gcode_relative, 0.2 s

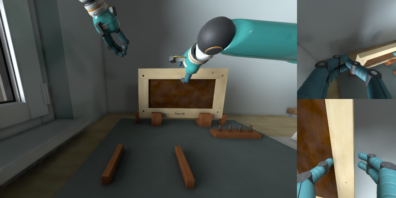R 525 -418 280, 83 -51 -23, 20 -13 97, 56, tips 0 -39 146, 12 35 147, -12 34 146. L 648 -175 362, 51 -61 -60, -79 -62 -4, 0, tips 0 6 145, 12 -3 146, -12 -3 146. Base. Head -29 10. Camera 189 -46 237, 86 -48 -18, -49 -87 0

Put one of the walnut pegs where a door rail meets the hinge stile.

T1 G91 G1 X0.0 Y0.0 Z0.0 A0.0 B0.0 C0.0 S55.8
T1 M100 (thumb) 0.0 3.3 0.0
